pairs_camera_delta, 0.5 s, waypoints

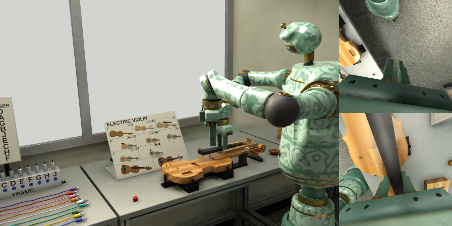R 273 173 1688, 4 97 24, -48 -19 85, 33. L 153 101 1153, 4 97 23, -12 23 -96, 13. Base. Camera 684, -3 -97 -23

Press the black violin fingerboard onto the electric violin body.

R: position x=+16 y=+11 z=-24 rotation rx=-0.4 ry=-0.3 rz=+0.5 grip=-10 | L: rotation rx=+0.0 ry=+0.5 rz=-0.1 | base forward=+0 left=+0 turn_left=+0.0
